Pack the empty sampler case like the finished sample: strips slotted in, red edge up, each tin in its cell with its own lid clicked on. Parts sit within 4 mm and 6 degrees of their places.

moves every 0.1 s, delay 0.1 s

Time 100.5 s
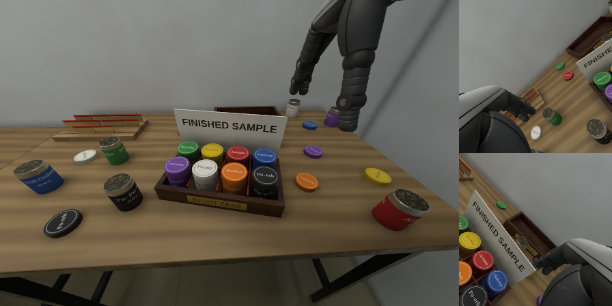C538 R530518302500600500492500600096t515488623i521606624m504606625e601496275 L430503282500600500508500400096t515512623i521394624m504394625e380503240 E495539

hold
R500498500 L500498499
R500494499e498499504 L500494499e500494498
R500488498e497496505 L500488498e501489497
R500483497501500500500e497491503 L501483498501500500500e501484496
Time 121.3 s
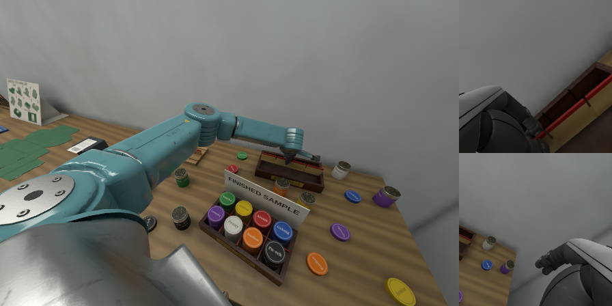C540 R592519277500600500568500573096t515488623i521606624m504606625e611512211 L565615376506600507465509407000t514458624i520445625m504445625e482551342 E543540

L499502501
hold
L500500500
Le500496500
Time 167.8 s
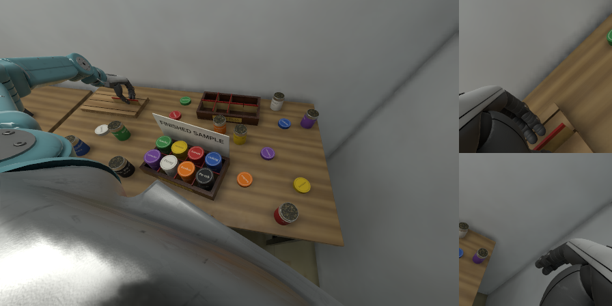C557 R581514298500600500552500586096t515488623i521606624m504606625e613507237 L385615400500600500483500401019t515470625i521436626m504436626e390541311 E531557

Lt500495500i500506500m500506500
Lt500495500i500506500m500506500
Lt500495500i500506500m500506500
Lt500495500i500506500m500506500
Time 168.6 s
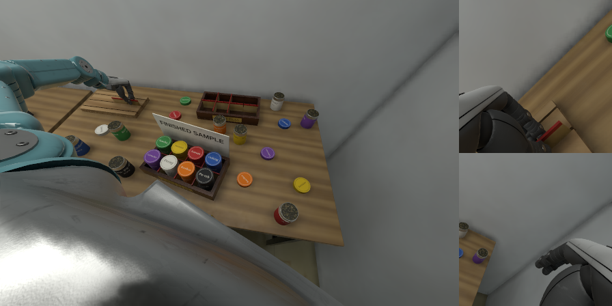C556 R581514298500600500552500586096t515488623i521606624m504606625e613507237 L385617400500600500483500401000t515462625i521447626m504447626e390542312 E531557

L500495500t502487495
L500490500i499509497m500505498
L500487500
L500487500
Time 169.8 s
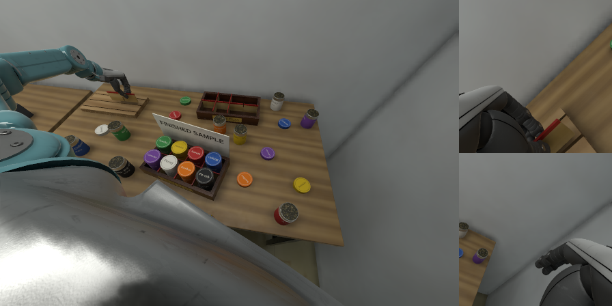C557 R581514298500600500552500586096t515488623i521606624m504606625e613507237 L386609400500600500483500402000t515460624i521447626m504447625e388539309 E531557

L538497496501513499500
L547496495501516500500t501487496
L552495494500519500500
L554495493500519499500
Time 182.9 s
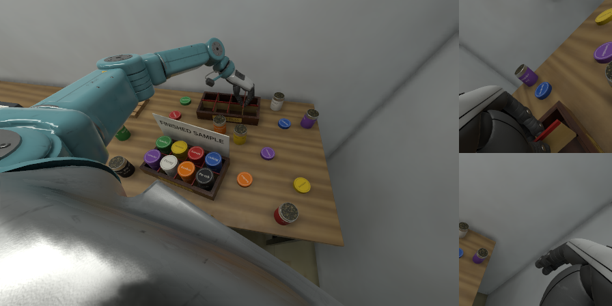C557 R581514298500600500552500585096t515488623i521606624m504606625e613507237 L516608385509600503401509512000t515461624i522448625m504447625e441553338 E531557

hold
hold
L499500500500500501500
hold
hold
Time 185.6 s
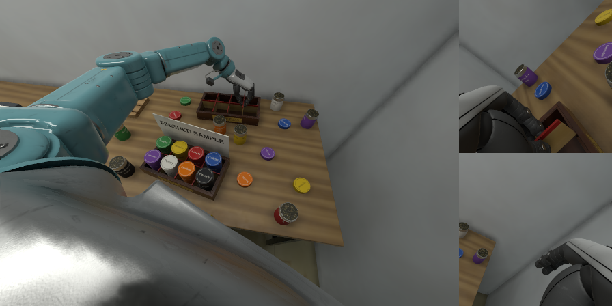C557 R581514298500600500552500585096t515488623i521606624m504606625e613507237 L516608386508600503401508513000t515461624i522448625m504447625e442552339 E531557

hold
L501500500500501501500
hold
L500500500
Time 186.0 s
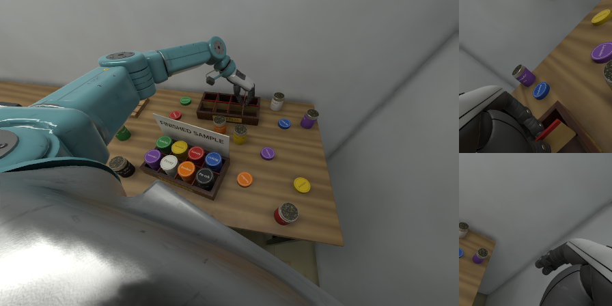C557 R581514298500600500552500585096t515488623i521606624m504606625e613507237 L516608385507600503401507515000t515461624i522448625m504447625e443552339 E531557

hold
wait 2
Lt501487496
hold
hold
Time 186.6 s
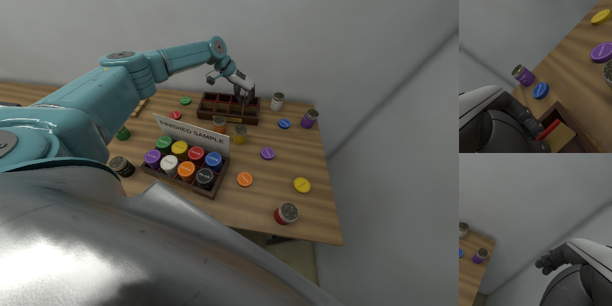C557 R581514298500600500552500586096t515488623i521606624m504606625e613507237 L516608386507600503401506515000t515461625i522448625m504447625e443551339 E531557

hold
L500500500500499501500
hold
L500501500
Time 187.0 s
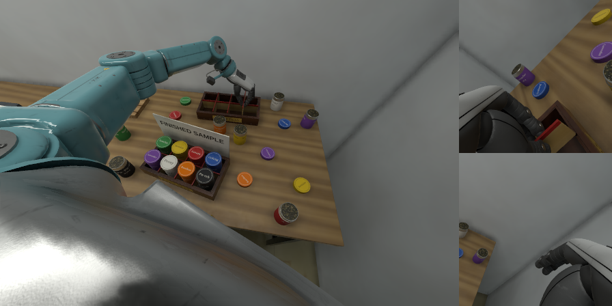C557 R581514298500600500552500586096t515488623i521606624m504606625e613507237 L516608386506600503401505514000t515461625i522448625m504447625e443551339 E531557

L500502500
L500503500
L500503500
hold
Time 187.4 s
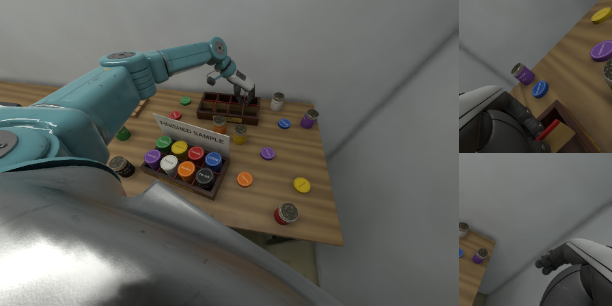C557 R581514298500600500552500585096t515488623i521606624m504606625e613507237 L516609386506600503401505514000t515461625i522448625m504447625e443552339 E531557

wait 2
L500500500
L500499500
L500498500499500501500
L500498500498500501500
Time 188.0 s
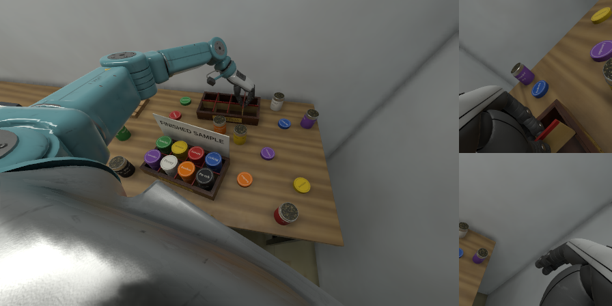C557 R581514298500600500552500586096t515488623i521606624m504606625e613507237 L516609386506600503401505514000t515461625i522448625m504447625e443552339 E531557

L500499501
L501499501499500500500
L501499501499500500500
hold
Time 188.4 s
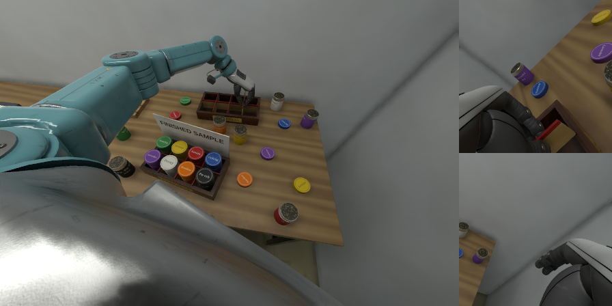C557 R581514298500600500552500585096t515488623i521606624m504606625e613507237 L516608386505600500401505514000t515461625i522448625m504447625e445551339 E531557

L500500500
hold
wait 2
L500500500500500501500
L500500500501500501500
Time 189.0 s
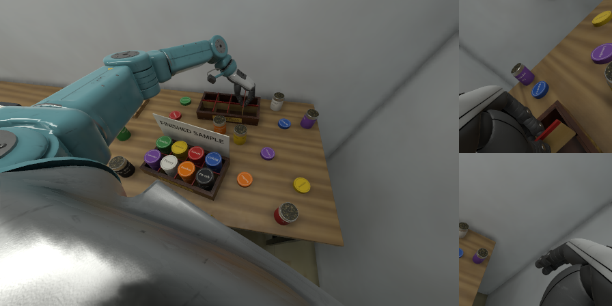C557 R581514298500600500552500586096t515488623i521606624m504606625e613507237 L516608386504600500401504514000t515461625i522448625m504447625e446551339 E531557

L500501500502500500500
hold
L500501499501500500500
L500501499502500500500t502486495i498508497
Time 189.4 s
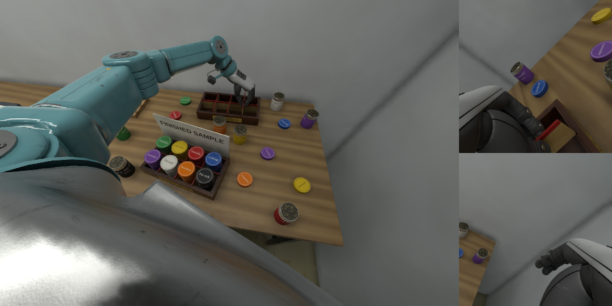C557 R581514298500600500552500586096t515488623i521606624m504606625e613507237 L516608386504600502401504514000t515461625i522448625m504447625e445551339 E531557

L500501499
hold
hold
L500504500
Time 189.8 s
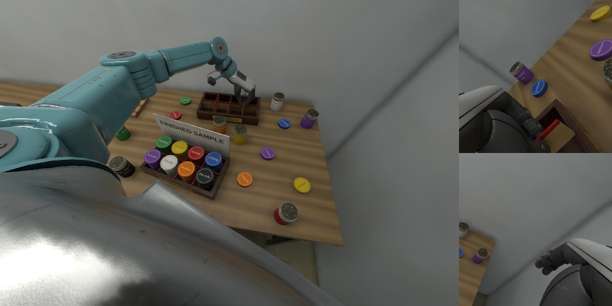C557 R581514298500600500552500586096t515488623i521606624m504606625e613507237 L516609386504600503401504514000t515460625i520447625m504447625e444551339 E531557

L500508500
L500510500
L500510500
hold
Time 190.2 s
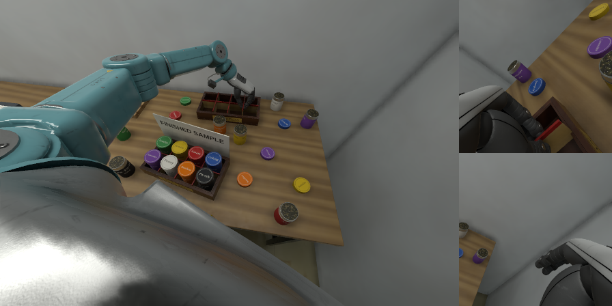C556 R581514298500600500552500586096t515488623i521606624m504606625e613507237 L516612386504600503401504514000t515460625i520447625m504447625e444553339 E531557

L500502500
hold
hold
hold
L500503500
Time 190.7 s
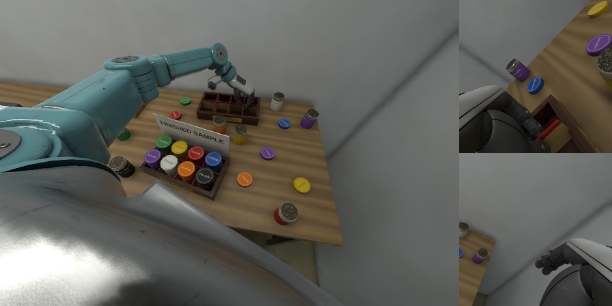C557 R581514298500600500552500585096t515488623i521606624m504606625e613507237 L516613385504600503401504514000t515460625i520447625m504447625e444553338 E531557

L500506500
L500507500
L500507500t501490496i500506498m500504498
L500507500t500497499i500502499m500502499
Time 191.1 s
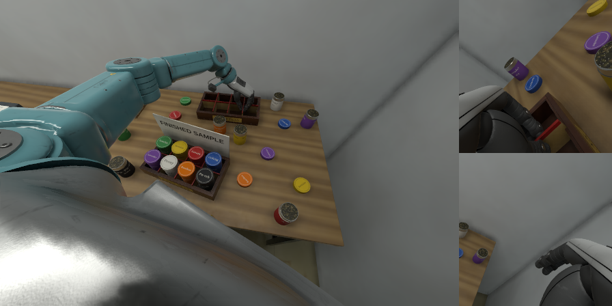C557 R581514298500600500552500586096t515488623i521606624m504606625e613507237 L516615385504600503401504514000t515460625i520447625m504447625e445554338 E531557

L500507501499500500500t500501500i500499500m500499500
Lt500501500
L500502500t500501500i500498500m500498500
Lt500502500i500497500m500497500
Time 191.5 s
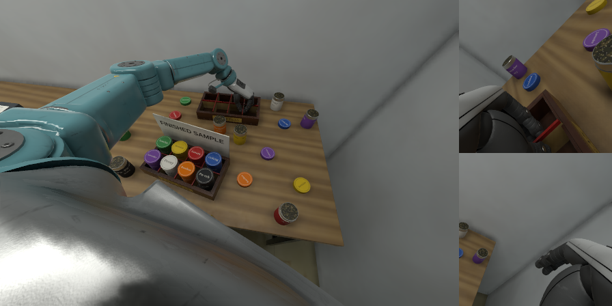C556 R581514298500600500552500585096t515488623i521606624m504606625e613507237 L516617386504600502401504514002t515463625i520446626m504445625e446556338 E531557

Lt500505500i500494500m500494500
Lt500507500i500492500m500493500
hold
Li501497500
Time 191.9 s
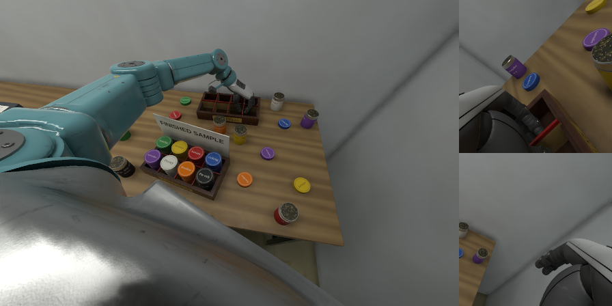C557 R581514298500600500552500586096t515488623i521606624m504606625e613507237 L516617385504600502401504514014t515468625i520439625m504439625e446556338 E531557

L500499500t501501500
L500490500
L500479499i500499500m500499500
L498470488t500506500i500494500m500493500e479482503
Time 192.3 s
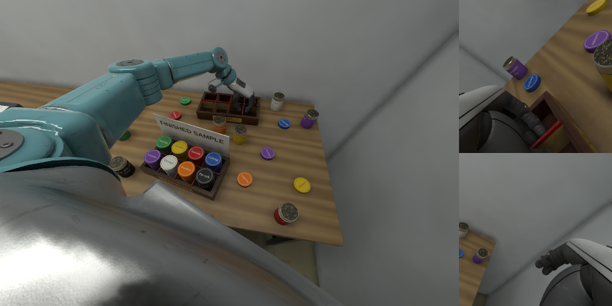C557 R581514298500600500552500586096t515488623i521606624m504606625e613507237 L516615385504600502401504514017t515470625i521437625m504437625e446555338 E531557

L496468473500500501500t500512500i500488500m500488500
L494476459499500502500t500516500i500484500m500484500
L493487450t500518500i500483500m500483500
L493494446498500502500t500515500i500486500m500486500
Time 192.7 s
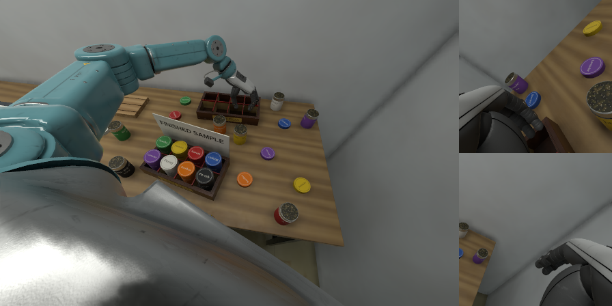C556 R581514298500600500552500586096t515488623i521606624m504606625e613507237 L514604373502600503401502514044t515483625i521423626m504423626e434548338 E531557

L494496447i500491500
L495496457498501501500e481492494
L496498468498501501500
L498498483
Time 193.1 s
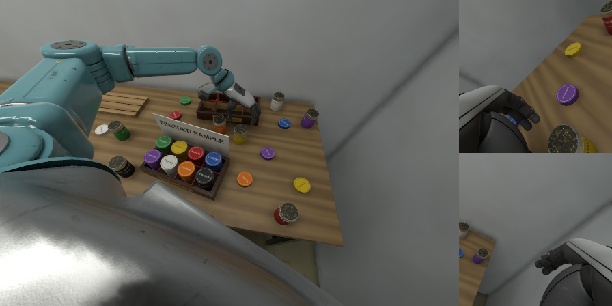C556 R581514298500600500552500586096t515488623i521606624m504606625e613507237 L512602353501600501401500514067t515495625i521412626m504412626e422545335 E531557

L499500493
hold
hold
hold
L500503500
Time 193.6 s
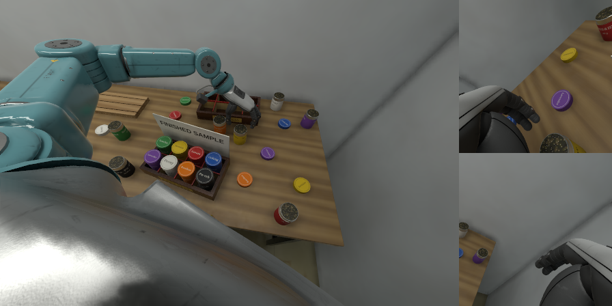C557 R581514298500600500552500585096t515488623i521606624m504606625e613507237 L511602350500600500401500514068t515495625i521412626m504412626e421544334 E531557

L500507501
L500509501
L500508501
L500507500
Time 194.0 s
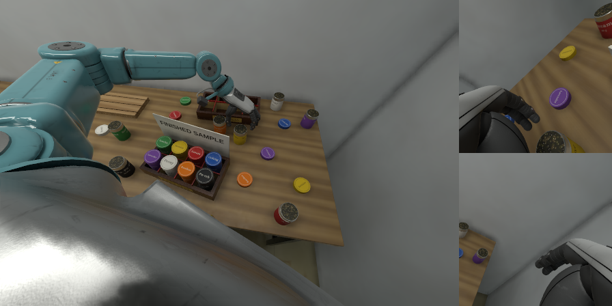C557 R581514298500600500552500585096t515488623i521606624m504606625e613507237 L511605350500600500401500514068t515495625i521412626m504412626e421545334 E531557

L500508500
L500508500
L500508500
L500508500
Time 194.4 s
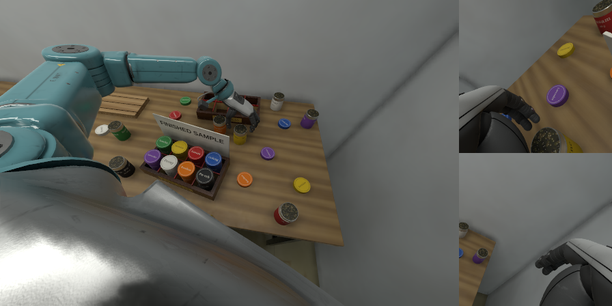C557 R581514298500600500552500586096t515488623i521606624m504606625e613507237 L511608351500600500401500515068t515495625i521412626m504412626e421547334 E531557

L500508500t500499500i500502500m500503500
L500508500t500493500i500508500m500508500
L500508500t500489500i500511500m500511500
Lt500490500i500509500m500505500
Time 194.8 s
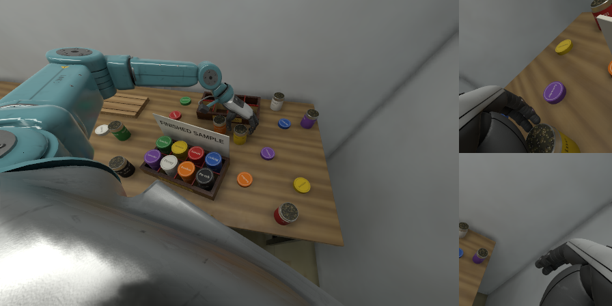C557 R581514298500600500552500586096t515488623i521606624m504606625e613507237 L511611351500600500401500514059t515491625i521417626m504417626e422548334 E531557

Lt500497500m500505500
Lt500502500i500501500m500501500
Lt500495499i500504499m500503499
Lt501488499i500508499m500504499
L500499500t501483497i499511498m500505498
L500494500t501485498m500505499
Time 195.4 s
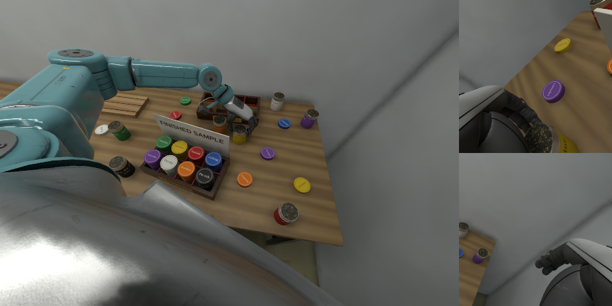C557 R581514298500600500552500586096t515488623i521606624m504606625e613507237 L511612351500600500401500515046t515485625i521424625m504424625e422549334 E531557

L501489500i499511498m500507499
L501486500t501488498i500510499m500506499
L500485500t500489498i500509499m501505499
L500485500t500491499i500507500m501503500
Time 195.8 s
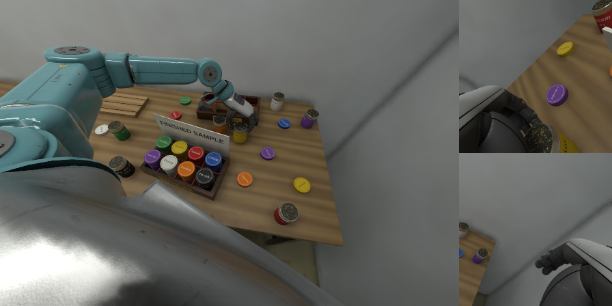C557 R581514298500600500552500585096t515488623i521606624m504606625e613507237 L512607351500600500401500515045t515485624i521424625m504425625e421547334 E531557

L500487500t500492499i500505499
L500492500t500493499
Lt500494499i499504499m500502499
Lt500495500i499503500
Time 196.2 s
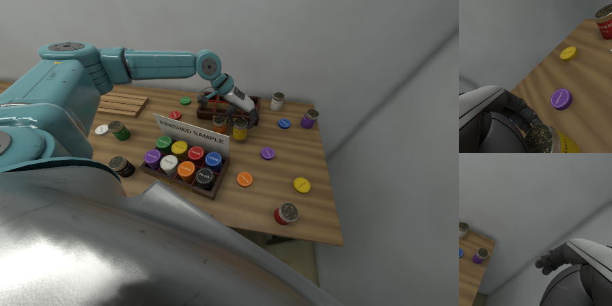C557 R581514298500600500552500586096t515488623i521606624m504606625e613507237 L512603351500600500401500514046t515486624i522425625m504425626e421546334 E531557

Lt501494500
Lt501492500i500505500
L500494501t501491499i500506499
L499483504m500503500
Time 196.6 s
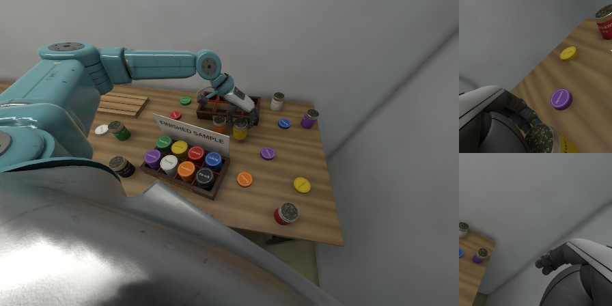C557 R581514298500600500552500586096t515488623i521606624m504606625e613507237 L511603351500600500401500514046t515486625i521424626m504424625e421546334 E531557

L497475511500497500500t500493499i500505499
L494473520500493500500i500504499e497486500
L491478529500488501500m500502499
L489485535500484500500t500494500
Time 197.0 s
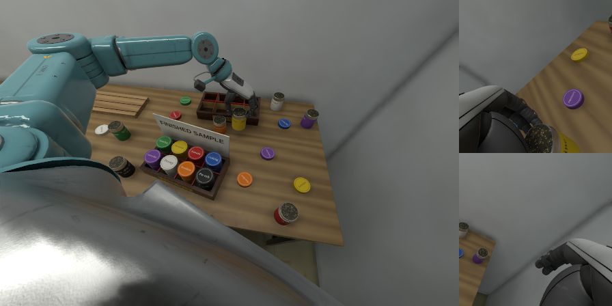C557 R581514298500600500552500586096t515488623i521606624m504606625e613507237 L510593357500600500400500508046t515486624i522424625m504425626e420542334 E531557

L488491539500481500500
L487496543500480500500t501492500i499505500
L487498545500480500500t501490499
L486499546501481500500i499506500m500503500
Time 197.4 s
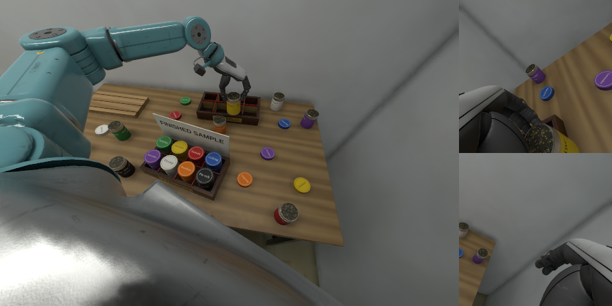C556 R581514298500600500552500586096t515488623i521606624m504606625e613507237 L504590373500600499402500481046t515486625i521424625m504425625e419540334 E531557

L486499547501481500500t501492499i500506499
L486499547501480500500t500493499i500505499
L486500544501480500500t500495499i500504499m500502499
L488503540501481500500t500495500i500503500e512497505
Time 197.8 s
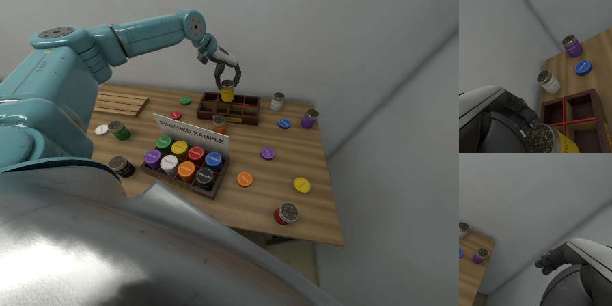C557 R581514298500600500552500585096t515488623i521606624m504606625e613507237 L498590393500600500411500454046t515486625i521425626m504425626e422540335 E531557

L491509531501486500500t500495500i500502500m500501500
L495516519501493500500t500493500i500504500
L497516508t501492499
L499508502t501493499m501502499
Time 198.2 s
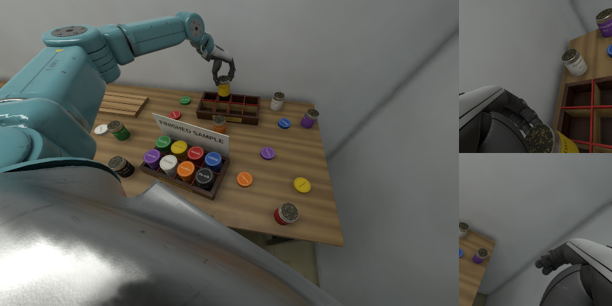C557 R581514298500600500552500585096t515488623i521606624m504606625e613507237 L495594404500600500420500440047t515486625i521424626m504424626e427540337 E531557

Lt500495499
L501500500t500496500i499503499
Lt500497500
L500501500t500495500
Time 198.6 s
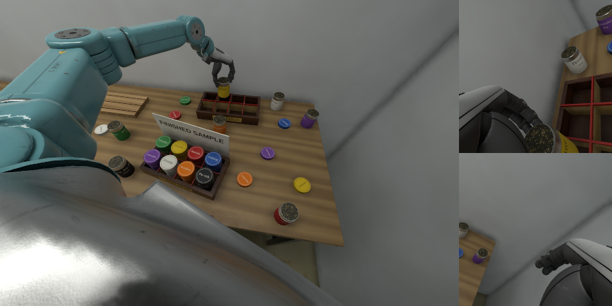C557 R581514298500600500552500586096t515488623i521606624m504606625e613507237 L495595404500600501420501440047t515486624i521424626m504425625e427541337 E531557

L500504500499500499500t501491499i500505499m500502500
L499509500t501489499i500506499m500503500
L500512500
L500514500m500503499
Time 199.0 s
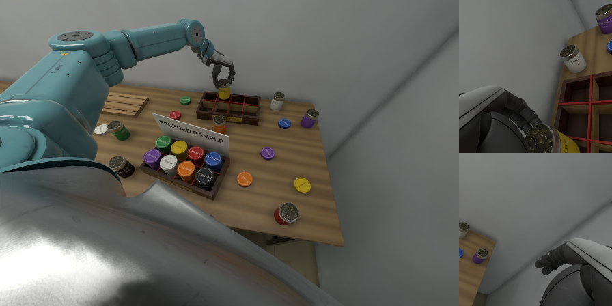C557 R581514298500600500552500586096t515488623i521606624m504606625e613507237 L495597404501600500420501440046t515486624i521425625m504425625e428542337 E531557

L500515500t500492499
L500515501i500505499
L500515500t500493500m500502500
L500514500i500504500
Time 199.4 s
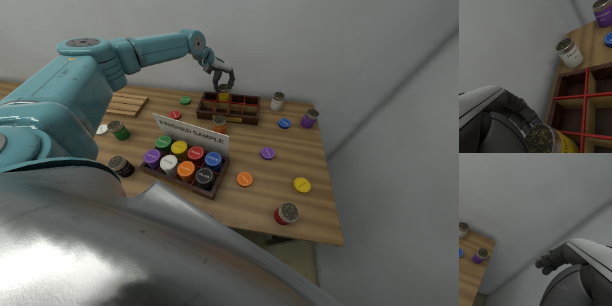C557 R581514298500600500552500586096t515488623i521606624m504606625e613507237 L495604404501600500420501440046t515486624i521425625m504425625e428545337 E531557

L500511500t501492499
L500509500t501494500i500503500
L500507500t500498500i500502500m500501500
L500506500t500501500i500500499m500500499
